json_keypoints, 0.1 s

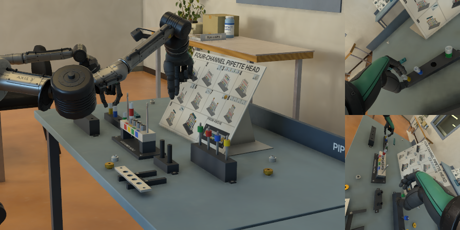R 612 -210 220, 1 1 -100, 49 87 1, 33, tips 15 23 124, 24 71 125, 6 71 125, -10 40 66, -22 39 60. L 627 373 64, 0 -1 -100, -100 -1 0, 17, tips 15 -30 124, 23 -62 126, 6 -63 125, -10 -40 66, -21 -39 60. Base. Camera -50 -1624 548, 41 88 -24, 91 -42 0
{"right": {"points": [611.3, -210.8, 339.6, 599.0, -233.2, 219.4, 624.9, -187.2, 219.8], "thumb": [15.1, 23.1, 124.1], "index": [23.6, 71.0, 125.4], "middle": [6.0, 70.8, 125.3], "ring": [-9.9, 40.3, 66.2], "little": [-21.5, 39.2, 60.0]}, "left": {"points": [626.5, 373.8, 183.5, 608.3, 372.8, 63.5, 645.4, 373.1, 63.6], "thumb": [14.9, -30.4, 124.2], "index": [23.4, -62.5, 125.6], "middle": [5.9, -62.5, 125.2], "ring": [-9.6, -40.0, 65.7], "little": [-20.9, -39.4, 59.6]}, "base": [0.0, 0.0, 0.000]}

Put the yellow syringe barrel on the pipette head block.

{"right": {"points": [611.2, -210.9, 339.6, 598.9, -233.3, 219.4, 624.9, -187.1, 219.8], "thumb": [14.4, 22.9, 124.1], "index": [23.8, 70.3, 125.6], "middle": [6.0, 71.0, 125.4], "ring": [-10.7, 40.4, 66.2], "little": [-20.6, 38.6, 59.4]}, "left": {"points": [625.8, 373.8, 183.0, 611.6, 372.8, 63.0, 640.6, 373.0, 63.1], "thumb": [14.9, -34.0, 124.3], "index": [23.4, -56.4, 125.6], "middle": [5.9, -57.4, 125.2], "ring": [-9.7, -39.9, 65.5], "little": [-21.5, -39.5, 58.9]}, "base": [0.1, 0.0, 0.000]}
